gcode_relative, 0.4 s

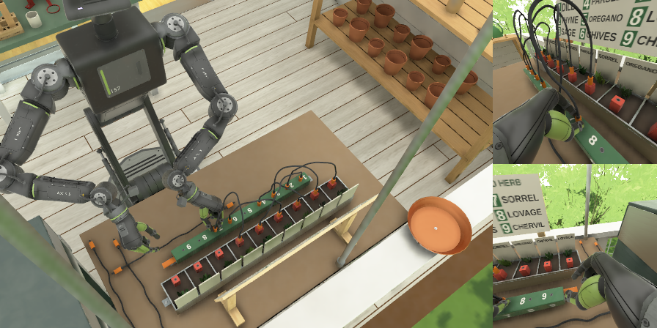R 579 -177 939, 29 54 -79, 88 -47 1, 12, tips 15 28 125, 15 66 126, 6 44 74, -10 40 66, -21 39 59. L 605 19 865, 48 -19 -86, -41 -91 -3, 0, tips 19 -37 124, 16 -59 126, 6 -45 63, -10 -43 56, -22 -42 51. Base. Camera 1132 -247 2206, -43 31 -85, 56 83 3

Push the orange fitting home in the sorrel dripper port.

T1 G91 G1 X0.0 Y0.0 Z0.0 A0.0 B0.0 C0.0 S11.7
T2 G91 G1 X0.0 Y-0.7 Z-0.5
T2 M100 (thumb) -0.9 0.5 0.0
